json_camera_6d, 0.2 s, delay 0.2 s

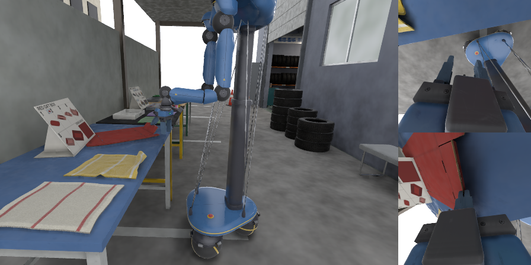R -360 -64 1643, -56 81 -18, 59 54 60, 2. L -194 -9 1250, -2 97 25, 37 -23 90, 50. Base. Camera 1232, 3 -97 -26
{"right": {"position": [-0.360, -0.064, 1.643], "rotation": [-0.581, -0.233, 0.779, 0.589, 0.540, 0.601], "gripper": 0.002}, "left": {"position": [-0.194, -0.009, 1.250], "rotation": [-0.928, -0.117, 0.354, 0.372, -0.228, 0.900], "gripper": 0.050}, "base": [0.000, 0.000, 0.000]}

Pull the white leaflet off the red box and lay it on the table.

{"right": {"position": [-0.385, -0.166, 1.594], "rotation": [-0.578, -0.235, 0.781, 0.736, 0.264, 0.624], "gripper": 0.000}, "left": {"position": [-0.193, -0.009, 1.250], "rotation": [-0.928, -0.117, 0.354, 0.372, -0.227, 0.900], "gripper": 0.050}, "base": [0.000, 0.000, 0.000]}
